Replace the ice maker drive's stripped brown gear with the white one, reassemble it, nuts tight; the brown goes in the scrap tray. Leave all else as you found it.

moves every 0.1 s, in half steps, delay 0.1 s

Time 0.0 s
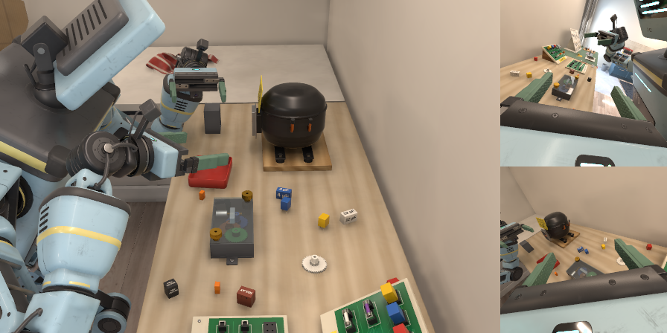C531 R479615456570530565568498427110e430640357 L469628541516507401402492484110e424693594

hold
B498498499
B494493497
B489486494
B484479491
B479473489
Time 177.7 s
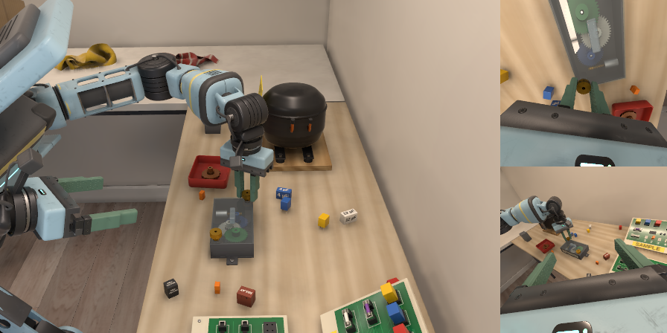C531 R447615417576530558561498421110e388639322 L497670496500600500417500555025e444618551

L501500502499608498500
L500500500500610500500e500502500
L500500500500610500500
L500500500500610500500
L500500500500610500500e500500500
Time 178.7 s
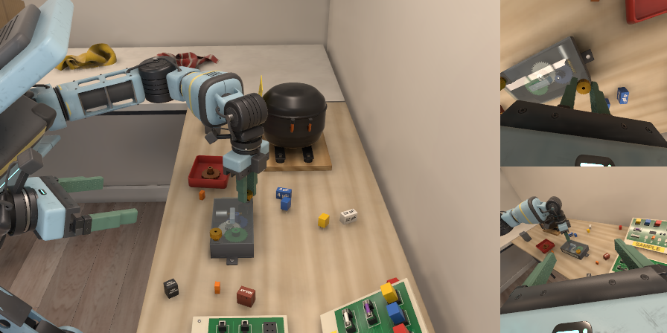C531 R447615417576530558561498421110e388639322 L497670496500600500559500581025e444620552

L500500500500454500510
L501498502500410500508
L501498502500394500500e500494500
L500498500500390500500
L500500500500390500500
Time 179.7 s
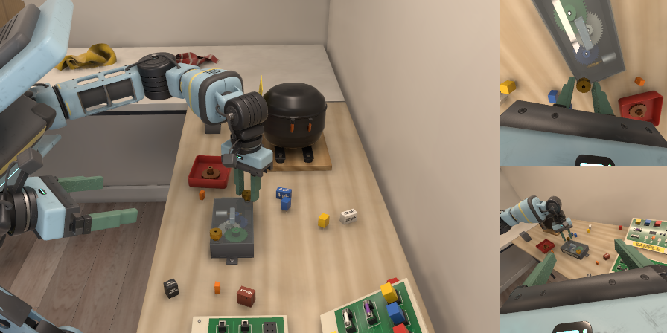C531 R447615417576529558561498421110e388639322 L498670497500600500414500551033e444617552

L500500500500390500500
L500500500500390500500e500492500
L500500500500392500500
L500498500500392500500
L500500500500390500500
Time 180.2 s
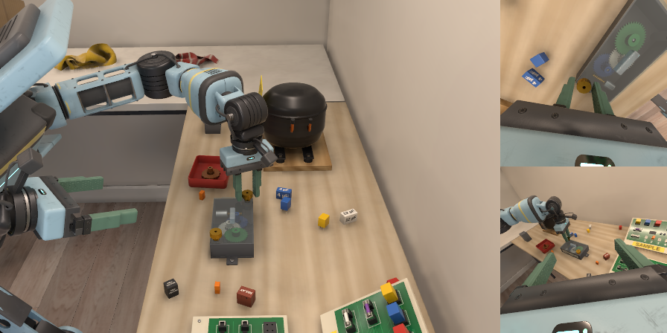C531 R447615417576529558561498421110e388639322 L498670497500600500412500453033e443617552

L500500500500392500500e497490499
L500500500501392502500
L499500498500392500500
L500500500500390500500
L500500500500392500500
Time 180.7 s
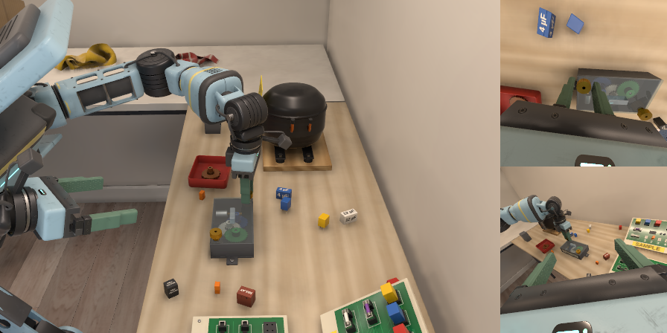C531 R447616417576530558561498421110e388639322 L497670497500600500485500401033e443615552

L500500500501390502500e497490499
L500500500501390502500
L500498500502390499500
L500500500500392500500
L500500500500392500500
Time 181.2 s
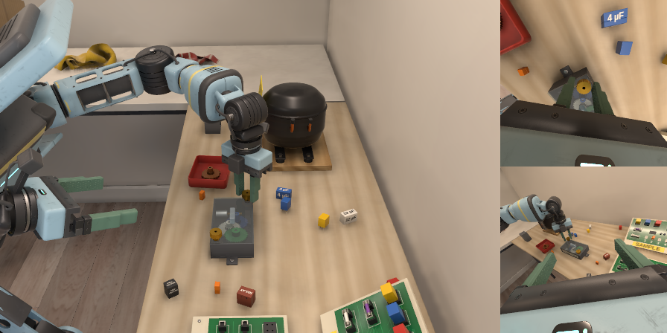C531 R447615417576530558561498421110e387639322 L497670497500600500583500444033e443613551

L500502500501392502500e498488496
L500500500501392502500
L500498500500406500488
L500498500500482500500
L500502500500564500500
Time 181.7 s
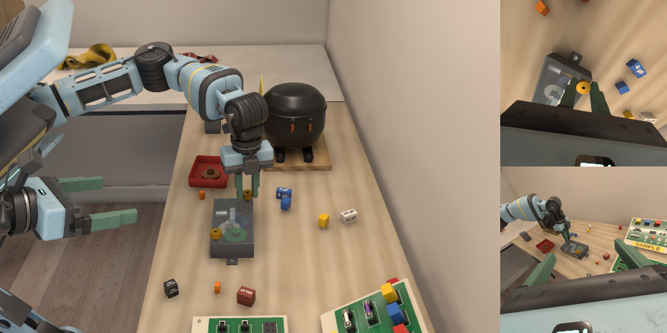C531 R447615417576530558561498421110e388639322 L498670497500600500596500529025e443611551

L500502500500602500500
L500502500500610500495
L500502500500610500500e499506503
L500502500500610500500
L500502500500608500500
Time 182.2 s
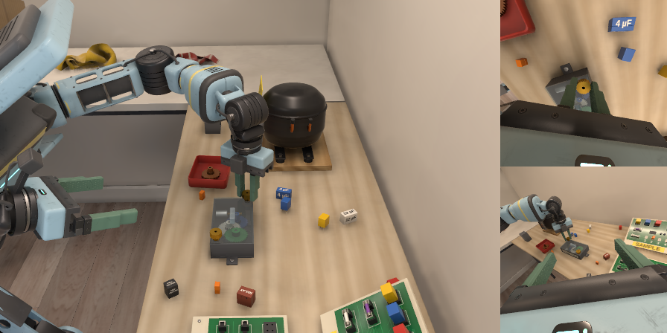C531 R447615417576529558561498421110e388639322 L498670497500600500580500440025e443613551

L500502500498608501500
L498502501498610501500e499502503
L498502501499610498500
L498502501499608498500
L498502501498608501500
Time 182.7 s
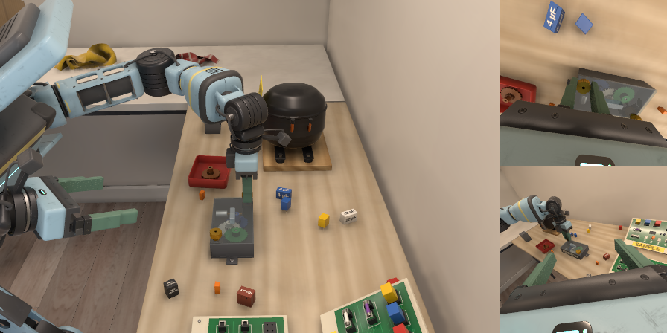C531 R447615417576529558561498421110e387639322 L498670496500600500500500400025e443615551

L498502501499610503500
L499502503500610500500
L499502503500610500500e500502504
L499502503500610500500
L499502503500608500500
